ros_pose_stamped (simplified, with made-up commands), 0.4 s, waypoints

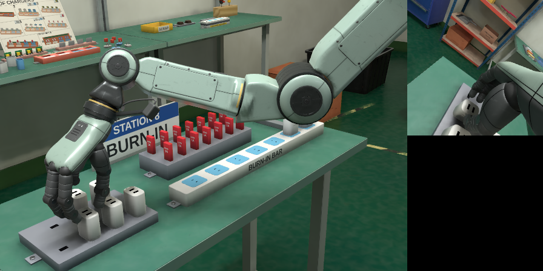R 660 360 86, 0 -1 -100, 33 95 -1, 37, tips 19 28 148, 31 84 150, 8 84 150, -13 48 79. Camera 119 976 540, 40 -84 -38, -91 -42 -3
pose: {position: {x: 0.6596, y: 0.3602, z: 0.0861}, orientation: {x: -0.165, y: -0.986, z: 0.005, w: 0.001}}
gripper: {position: 0.0367}
thumb: {thumb_x: 0.0195, thumb_y: 0.0283, thumb_z: 0.1482}
index: {index_x: 0.0313, index_y: 0.0839, index_z: 0.1499}
middle: {middle_x: 0.0079, middle_y: 0.0844, middle_z: 0.1496}
ring: {ring_x: -0.0134, ring_y: 0.0484, ring_z: 0.0793}

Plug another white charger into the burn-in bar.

pose: {position: {x: 0.6595, y: 0.3591, z: 0.0699}, orientation: {x: -0.166, y: -0.986, z: 0.002, w: -0.001}}
gripper: {position: 0.0372}
thumb: {thumb_x: 0.0195, thumb_y: 0.0284, thumb_z: 0.1482}
middle: {middle_x: 0.0088, middle_y: 0.0848, middle_z: 0.1489}
ring: {ring_x: -0.0134, ring_y: 0.0484, ring_z: 0.0794}
